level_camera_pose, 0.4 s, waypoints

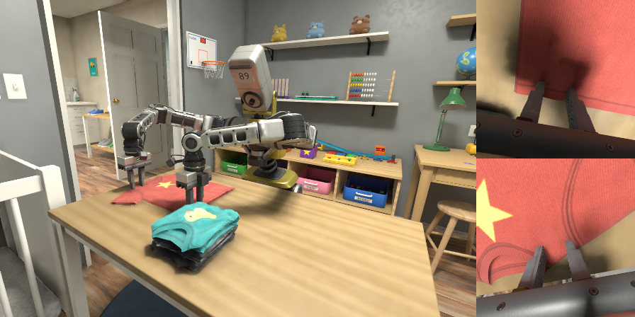R -382 349 869, 0 100 0, -55 0 -83, 30. L -130 349 706, 0 100 0, 55 0 83, 32. Base. Camera 1143, 1 26 97, 100 -2 0
R404587467500600500445500417030 L467587426500600500555500583032 B500500500

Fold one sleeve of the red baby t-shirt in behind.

R404588467500600500445500417020 L467588426500600500555500583020
